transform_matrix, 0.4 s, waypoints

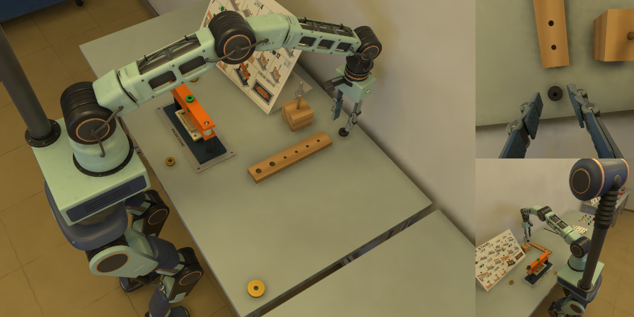R 688 -150 82, -2 1 -100, -15 99 1, 44. Base. Camera -43 -794 1168, 29 51 -81, 86 -51 -1
matrix: -0.989 -0.147 -0.022 0.688 -0.147 0.989 0.007 -0.150 0.021 0.011 -1.000 0.082; gripper: 0.044
base: 0.000 0.000 0.000

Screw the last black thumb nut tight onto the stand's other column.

matrix: -0.990 -0.143 -0.008 0.706 -0.143 0.990 0.003 -0.151 0.008 0.004 -1.000 0.025
